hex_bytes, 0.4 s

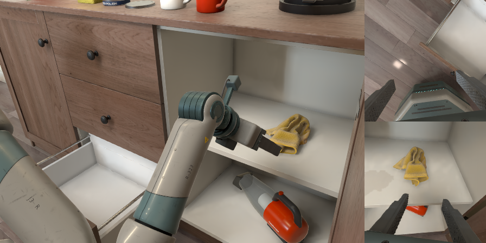R 168 455 680, 58 65 49, 65 -1 -76, 71. L -706 403 937, 0 100 0, 99 0 12, 128. Camera 912, -3 49 87, 100 6 0

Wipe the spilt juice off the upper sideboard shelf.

done
